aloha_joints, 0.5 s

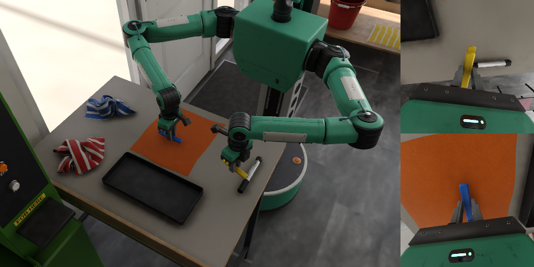R joints 93 40 -100 104 -91 82 -32, 571 -169 843, 0 -1 -100, 99 11 0, 20. L joints 100 36 -98 98 -83 86 -39, 603 156 924, 0 0 -100, -99 17 0, 20. Torso joints 538. Base. Camera 1279 500 1941, -54 -39 -75, -59 81 0
[1.742, 0.631, -1.710, 1.706, -1.443, 1.509, -0.677, 0.18, 1.615, 0.690, -1.745, 1.820, -1.585, 1.423, -0.550, 0.18, 0.538, 0.000, 0.000, 0.000]

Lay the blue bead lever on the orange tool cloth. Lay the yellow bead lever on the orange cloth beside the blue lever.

[1.772, 0.634, -1.724, 1.771, -1.416, 1.499, -0.360, 0.13, 1.580, 0.672, -1.759, 1.803, -1.619, 1.391, -0.545, 0.13, 0.537, 0.000, 0.000, 0.000]
